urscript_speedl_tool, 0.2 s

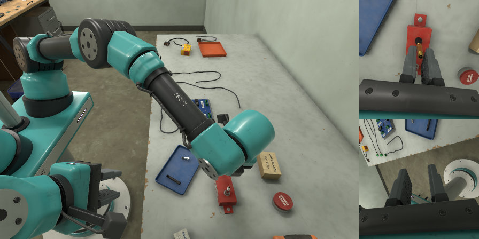R -131 354 184, 40 70 59, -5 66 -75, 30. L 140 476 306, 1 97 25, 100 -1 -1, 12. Camera 565, 1 70 72, 100 -2 0

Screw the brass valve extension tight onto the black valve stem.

speedl(in_tool([0.000, 0.000, 0.000, 0.00, 0.00, 0.00]), a=5) # right
rq_move(175) # right
speedl(in_tool([0.000, -0.009, 0.004, -0.15, 0.00, 0.58]), a=5) # left
rq_move(255) # left
